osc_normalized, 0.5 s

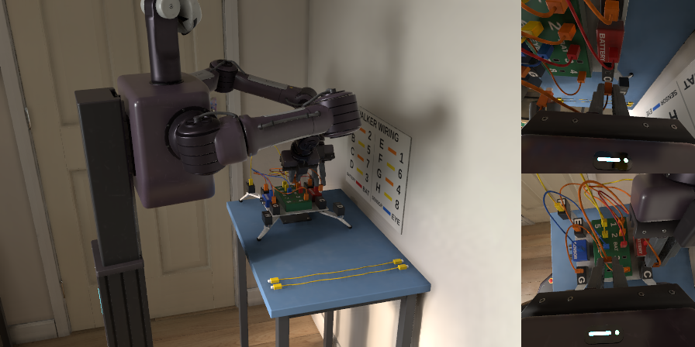R 470 167 158, 8 52 -85, 99 -16 0, 12. L 559 160 127, -10 -51 -85, 98 -18 0, 12. Base. Camera -170 -1166 789, 34 86 -38, 93 -37 -2

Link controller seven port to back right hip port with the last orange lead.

[0.011, 0.069, -0.215, 0.019, -0.010, 0.029, 1.00, 0.004, 0.015, -0.043, -0.040, 0.018, 0.043, 1.00, 0.000, 0.000, 0.000]
